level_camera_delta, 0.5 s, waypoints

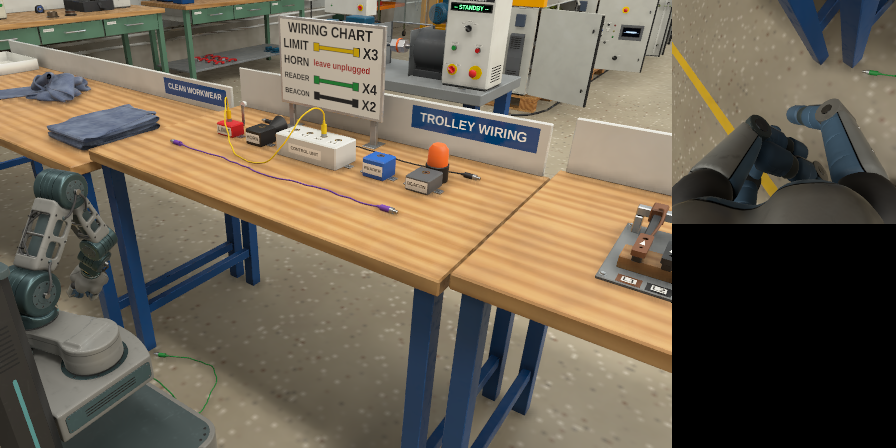R -819 1031 1493, -43 79 44, 55 62 -56, 0, tips 0 22 127, 18 0 158, 0 -18 95, -17 0 157. Base. Camera 1468, 0 46 89, 100 0 0

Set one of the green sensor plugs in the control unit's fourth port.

R500624500t500506493i500500500m500494502r500500500
